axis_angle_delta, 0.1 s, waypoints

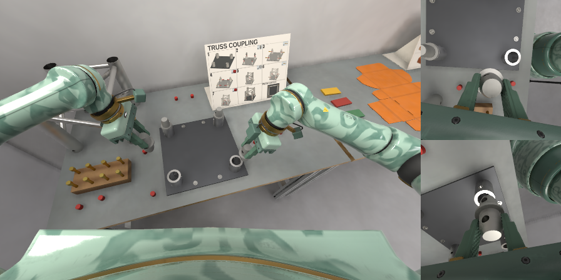R 382 -120 168, -5 32 -95, -99 -13 1, 33. L 390 203 220, 2 -30 -95, -100 -10 2, 33. Base. Head 0 57. Camera 119 0 635, 54 0 -84, 0 -100 0

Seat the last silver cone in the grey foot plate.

right position: 0.6 1.8 -1.7; rotation: 0.15 -0.12 -0.98 8.2; gripper: 2.4
left position: -3.8 -4.2 -4.3; rotation: -0.09 -0.01 -1.00 22.1; gripper: 0.0
base: 0.0 0.0 0.0
head: 0.5 -0.3
